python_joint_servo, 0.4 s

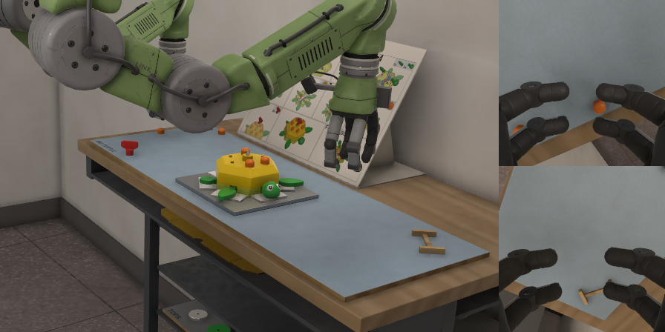R joints 7 -9 62 65 105 165 65, 495 -249 129, 0 0 -100, 84 54 0, 40, tips 19 -28 131, 18 28 131, -18 28 131, -18 -28 131. L joints 22 15 22 73 124 143 71, 521 371 51, 0 -1 -100, -86 51 0, 22, tips 18 19 130, 18 -19 130, -18 -20 131, -18 19 130. Torso joints 721. Base. Camera -344 -1142 522, 55 77 -31, 82 -57 5
right.servo_j([0.125, -0.153, 1.078, 1.142, 1.825, 2.882, 1.129])
right.gripper.move(0.040)
right.move_thumb(0.019, -0.028, 0.131)
right.move_index(0.018, 0.028, 0.131)
right.move_middle(-0.018, 0.028, 0.131)
right.move_ring(-0.018, -0.028, 0.131)
left.servo_j([0.382, 0.265, 0.385, 1.270, 2.172, 2.496, 1.244])
left.gripper.move(0.022)
left.move_thumb(0.018, 0.019, 0.130)
left.move_index(0.018, -0.019, 0.130)
left.move_middle(-0.018, -0.020, 0.131)
left.move_ring(-0.018, 0.019, 0.130)
torso.move(0.721)
base.move(0.000, 0.000, 0.000)

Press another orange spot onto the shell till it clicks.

right.servo_j([0.125, -0.154, 1.079, 1.141, 1.825, 2.882, 1.128])
right.move_middle(-0.018, 0.027, 0.131)
left.servo_j([0.472, 0.360, 0.312, 1.194, 2.254, 2.375, 1.242])
left.gripper.move(0.023)
